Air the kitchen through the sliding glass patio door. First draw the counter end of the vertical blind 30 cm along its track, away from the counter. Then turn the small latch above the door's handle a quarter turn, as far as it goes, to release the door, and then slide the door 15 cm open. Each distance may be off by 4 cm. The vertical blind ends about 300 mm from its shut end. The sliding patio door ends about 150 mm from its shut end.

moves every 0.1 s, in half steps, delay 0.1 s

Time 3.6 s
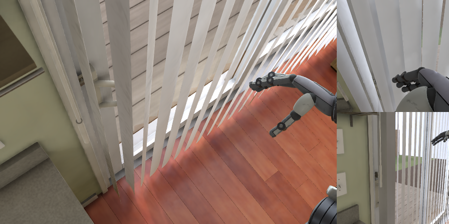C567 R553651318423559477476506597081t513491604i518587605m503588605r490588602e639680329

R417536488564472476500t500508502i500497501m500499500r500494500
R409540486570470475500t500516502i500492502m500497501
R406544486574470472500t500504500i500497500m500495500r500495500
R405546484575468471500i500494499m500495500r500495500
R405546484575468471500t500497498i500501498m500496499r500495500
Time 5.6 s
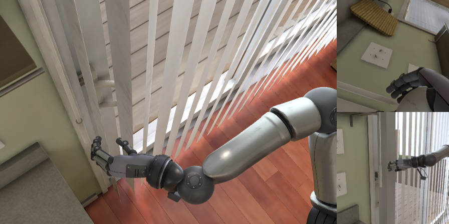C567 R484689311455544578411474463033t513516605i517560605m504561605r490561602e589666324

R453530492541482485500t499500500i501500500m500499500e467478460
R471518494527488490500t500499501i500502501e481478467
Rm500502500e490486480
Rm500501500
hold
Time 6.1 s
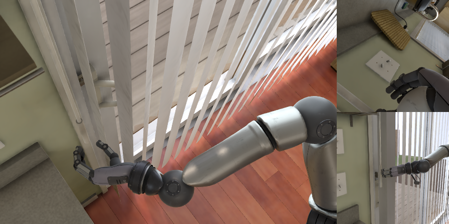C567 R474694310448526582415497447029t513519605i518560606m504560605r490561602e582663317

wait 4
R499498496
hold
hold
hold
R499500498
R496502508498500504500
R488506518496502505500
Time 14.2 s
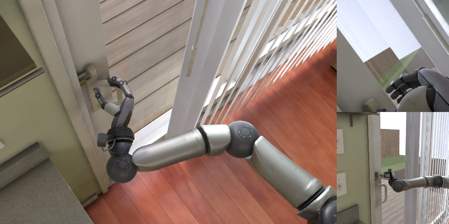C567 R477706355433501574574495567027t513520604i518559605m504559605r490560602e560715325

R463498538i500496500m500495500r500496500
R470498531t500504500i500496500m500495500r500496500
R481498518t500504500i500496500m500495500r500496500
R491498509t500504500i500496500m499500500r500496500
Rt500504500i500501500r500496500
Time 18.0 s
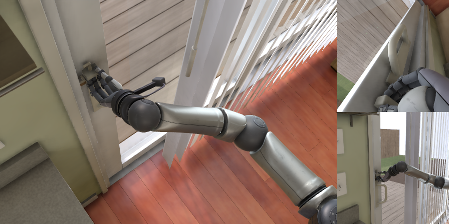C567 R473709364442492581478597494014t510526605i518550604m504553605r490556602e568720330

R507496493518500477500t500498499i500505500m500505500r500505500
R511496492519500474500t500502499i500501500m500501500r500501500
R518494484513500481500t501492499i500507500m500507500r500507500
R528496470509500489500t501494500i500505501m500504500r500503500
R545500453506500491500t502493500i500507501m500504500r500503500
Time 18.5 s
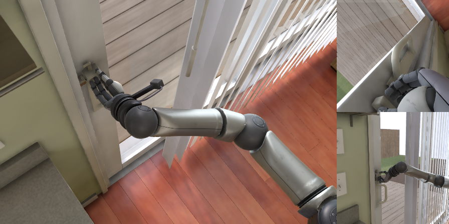C567 R475709362440492580492600505024t511521604i518556604m504559605r490562602e567717330

R558506439508498487500t501496500i500505500m500503500
R559520445515496470500i500504500
R551534461526496450500i500503500e513504508
R538546481534494434500
R525550494538494429500t501499500r500501500
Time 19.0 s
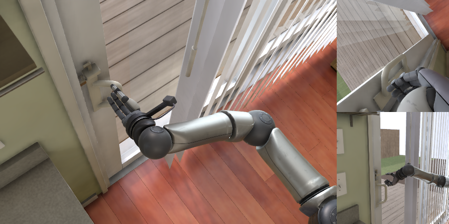C567 R485713353437495578512598516035t512516604i518563605m504563605r490564602e572719333

R518550502538494426500
R516550506538494426500t500498500i500501500m500501500
R516550506537492424500
R516552506537492424500i500501500m500501500r500501500
R513552505540494425500
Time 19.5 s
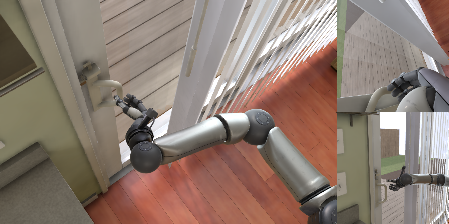C567 R489724353434508575556572541037t512514604i518564605m504564605r490564602e571716333

R513552505540494425500i500501500m500501500
R512548504538494426500
R513548505536494430500
R506546513530494439500
R495542521526494450500t500501500e487510489
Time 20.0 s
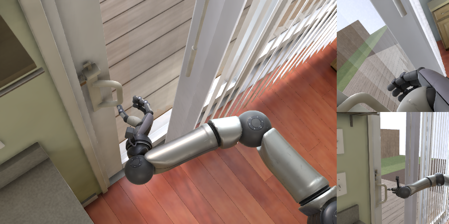C567 R492735355438522576579522558039t512514604i518565605m504565605r490565602e568715331

R481538536517496466500t500500501i500499500m500499500
R468536548510498480500i499500500m499500500r500498500
R464528550t501506500i500497500m500498500
R465522544502500496500t500504500m500497500r500497500
R471514535t500506500i500495500m500495500r500495500
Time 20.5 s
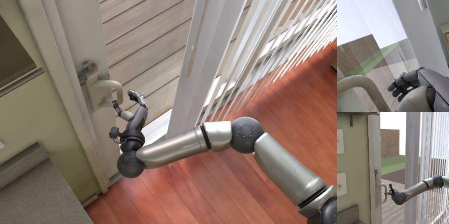C567 R487743364442526577580500560035t513516605i517564605m503564605r490564602e564717328

R476510529t500504500i500496500m500495500r500495500
R484506519t500505500i500496500m500495500r500495500
Rt500505500i500496500m500495500r500495500
R498500501t500505500i500496500m500495500r500495500
Rt500504500i500496500m500495500r500495500
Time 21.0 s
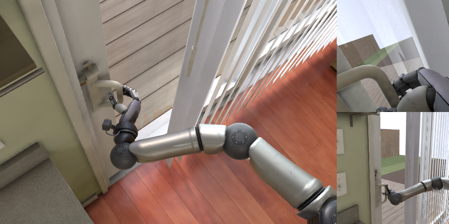C567 R483745369442526577580500560021t513523605i518557605m503557605r490556602e561719325

Rt500505500i500496500m500495500r500495500
Rt500505500i500496500m500495500r499500500
Rt500505500i500495500m500495500r500501499
Rt500505500i500495500m500495500
Rt500505500i500495500m500500499
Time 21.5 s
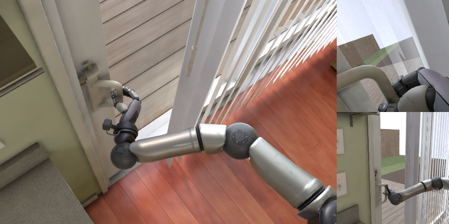C567 R483745369442526577580500560008t513530605i518551605m503550606r489555602e561719325

R504498499t500505500i500495500m500501500
R512498506t500500499
R522498514500502500500t501514494i500493497m500494498r500499500
R535498524500504500500t503528486i499487493m500490496r500497499
R548498532500506500500t505538479i499483491m501488495r500496499
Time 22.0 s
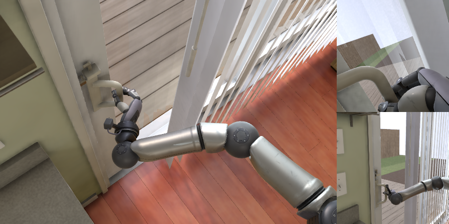C567 R484745369441526577579500561004t513529605i518544604m503548605r490555602e562719326

R566496544500508500500t505538478i499488493m501492496r500496499
R585496557500510500500t505538479i499489494
R601496570501512502500r500498500
R612496578501514502500r500498500
R614496581t504543477i498493496
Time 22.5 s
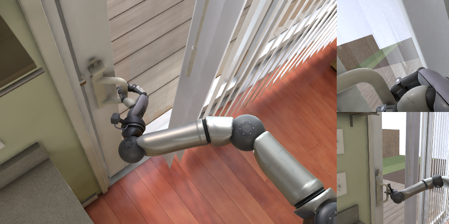C567 R490745374443526578580499559003t513524606i519537601m504541602r490550601e568717331

R610496579501512502500i498494496r500498500
R601496573500510500500r500498500e572500535
R587496561500510500500t505541479i499492496e561502528
R574498548i500490495r500498499
R560498536501506502500t506535481i501488494r500496499
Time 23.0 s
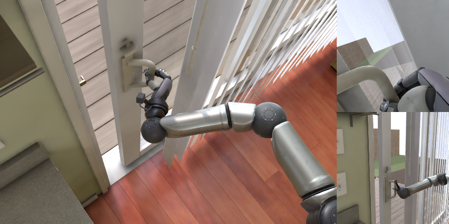C567 R507745388448526582584499554000t512532604i515541602m504543603r490550602e580716338

R546498524t506533482i502486493
R535498514i501486492r501495498
Rr501494498
hold
R525496507
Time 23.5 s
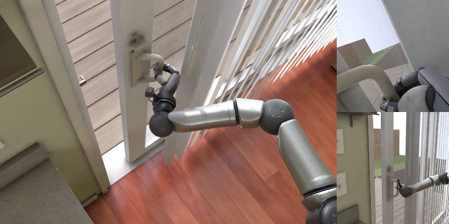C567 R512745391449525582585500553000t513533604i518541602m505543603r490549602e585716340

hold
R522496507i499488494
R521496505t503527487i499492496m500497498r500497499
R517496503t501510497i500497499m500499500r500499500
R512498499t500499500i501500500m500501500r500501500
R507498495t500498500i501502500m500502500r500502500
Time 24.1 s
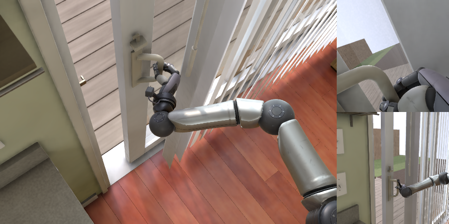C567 R512745392449525582585499553000t512530604i518541602m505543603r490549602e586716340

R503498493t500499499i500503500m500504500r500504500
R497498492t500500499i500505500m500504500r500505500
R495498489t500492499i500515502m500514501r500509500
R494498487t500488499i500516502m499514501r500510500
R497498485t500496500i500507502m499506501r500502500
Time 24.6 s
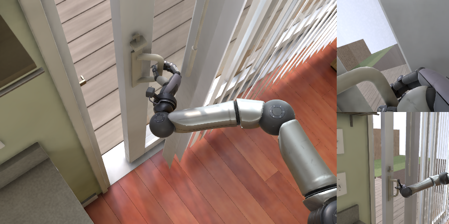C567 R512745391450525583586500552017t512523604i518551604m505553604r490557602e585716340

R505498479t500495500i500508501m499507501r500505500
R517496468i500506501
R527494451500500500500
R528494436500498500500t500498500i500504500m500503500r500503500
R520492422500492500500t500496500i500505500m500505500r500504500
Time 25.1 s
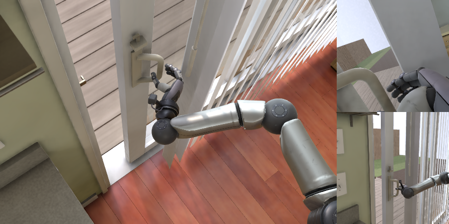C567 R515745385450526582585500552034t512516604i518563605m504563605r490563602e586716340

R508490411500486500500i500504500m500504500
R496488405500480500500t500493500i500507500m500507500r500507500
R486488402500476500500t500496500i500503500m500503500r500503500
R484490416500476500500t500494500i500505500m500506500r500506500
R485492434500482500500
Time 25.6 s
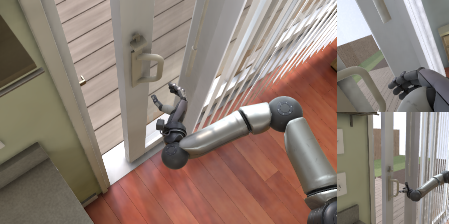C567 R515743367440526576579500562048t512509604i518570605m503569605r490570602e589714341

R491494460500488500500
hold
hold
hold
hold
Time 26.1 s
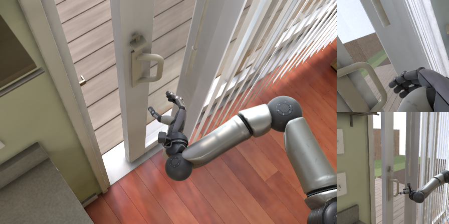C567 R513742360435526572574500567054t512506604i518572605m503573605r490573602e588714341

hold
hold
hold
hold
hold
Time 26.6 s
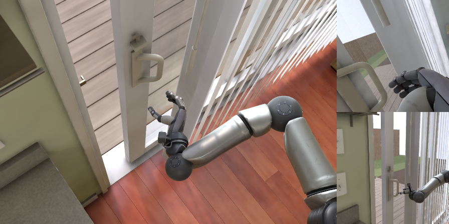C567 R513742360435526572574500567054t512506604i518572605m503573605r490573602e588714341

hold
hold
hold
hold
hold
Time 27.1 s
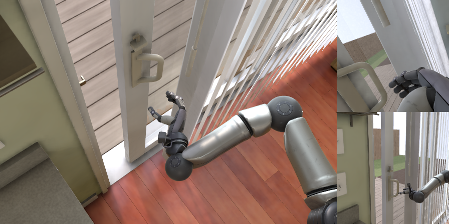C567 R513742360435526572574500567054t512506604i518572605m503573605r490573602e588714341

done
